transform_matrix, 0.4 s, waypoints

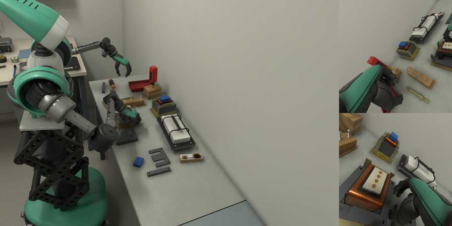R 407 -5 48, 0 0 -100, 100 0 0, 40, tips 14 19 124, 23 74 125, 6 75 125, -10 40 64, -22 39 59. L 406 319 193, 1 0 -100, -96 30 -1, 29, tips 15 -25 124, 21 -69 126, 4 -69 125, -12 -70 122, -28 -72 109. Base. Camera 238 -1173 1005, 26 76 -59, 96 -26 8
right matrix: 0.002 1.000 0.004 0.407 1.000 -0.002 0.001 -0.005 0.001 0.004 -1.000 0.048; gripper: 0.040; thumb: 0.014 0.019 0.124; index: 0.023 0.074 0.125; middle: 0.006 0.075 0.125; ring: -0.010 0.040 0.064; little: -0.022 0.039 0.059
left matrix: -0.296 -0.955 0.010 0.406 -0.955 0.296 0.002 0.319 -0.005 -0.009 -1.000 0.193; gripper: 0.029; thumb: 0.015 -0.025 0.124; index: 0.021 -0.069 0.126; middle: 0.004 -0.069 0.125; ring: -0.012 -0.070 0.122; little: -0.028 -0.072 0.109
base: 0.000 0.000 0.000

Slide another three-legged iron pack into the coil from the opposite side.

right matrix: 0.002 1.000 0.004 0.405 1.000 -0.002 0.002 0.012 0.002 0.004 -1.000 0.047; gripper: 0.041; thumb: 0.015 0.019 0.124; index: 0.023 0.075 0.125; ring: -0.010 0.040 0.066
left matrix: -0.296 -0.955 0.010 0.406 -0.955 0.296 0.002 0.320 -0.005 -0.009 -1.000 0.193; gripper: 0.030; little: -0.027 -0.072 0.109
